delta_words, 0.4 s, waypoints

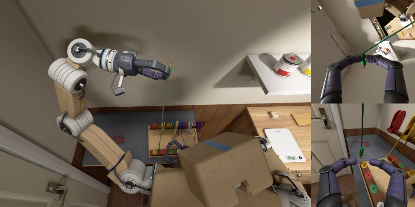R 55 859 283, -91 30 28, 29 0 96, 27, tips 0 -22 130, 0 22 130. L 41 293 297, 97 9 -22, 4 86 51, 4, tips 0 12 128, 0 -9 129. Base. Camera 1012, 0 82 57, 100 0 0

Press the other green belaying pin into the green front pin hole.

R left 40 down 1 away 9 tipaway 0 open 1t500500500i500500500 L right 0 close 4t500484489i500525481 B500500500
